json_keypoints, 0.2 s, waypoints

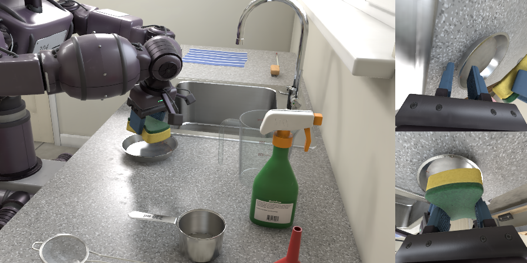R 652 -356 1000, -28 21 -94, -59 -80 0, 44. L 641 -262 938, 9 -57 -82, 15 -80 58, 27. Camera 888 -1165 1362, -13 90 -41, 99 16 4
{"right": {"points": [685.0, -381.1, 1112.0, 670.6, -330.2, 999.7, 632.7, -381.6, 999.4]}, "left": {"points": [629.3, -194.2, 1035.9, 644.0, -281.3, 951.3, 637.1, -243.5, 924.3]}}

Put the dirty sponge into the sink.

{"right": {"points": [684.8, -381.0, 1112.2, 669.8, -331.0, 999.8, 633.2, -380.7, 999.6]}, "left": {"points": [625.8, -179.9, 1053.9, 640.7, -267.0, 969.3, 633.8, -229.2, 942.2]}}
